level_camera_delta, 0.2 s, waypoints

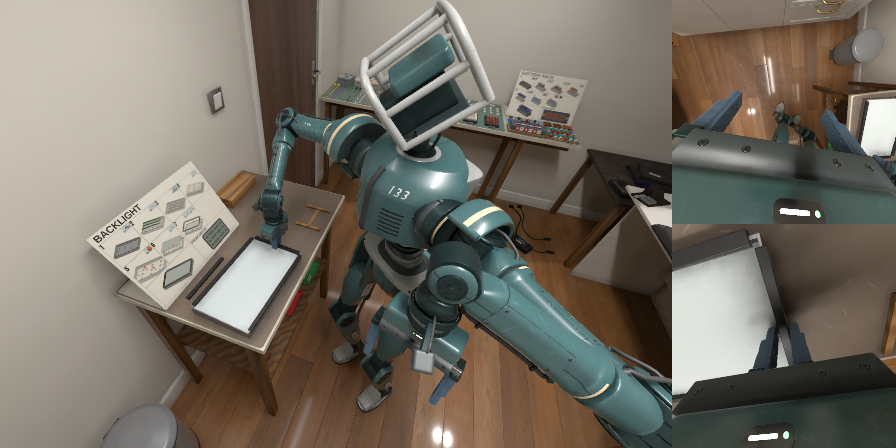R -174 841 763, 0 100 1, 38 0 92, 18. L 132 498 191, -14 97 -19, -79 0 61, 110. Base. Camera 884, 4 69 72, 100 -5 0

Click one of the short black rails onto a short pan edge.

R500500500500500500508 L500500500 B500500500
